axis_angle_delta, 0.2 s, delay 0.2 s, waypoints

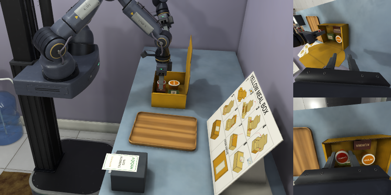R 512 -52 895, 0 0 -100, -2 100 0, 40. L 526 222 1019, 28 -57 -77, 16 82 -55, 35. Base. Camera 578 -1299 1593, -9 84 -53, 99 12 2

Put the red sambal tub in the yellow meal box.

right position: 0.0 -0.1 -6.8; rotation: -0.67 0.65 0.36 0.3; gripper: 3.9
left position: 3.5 -1.8 2.7; rotation: -0.28 0.76 0.58 28.3
base: 0.1 -0.1 0.0
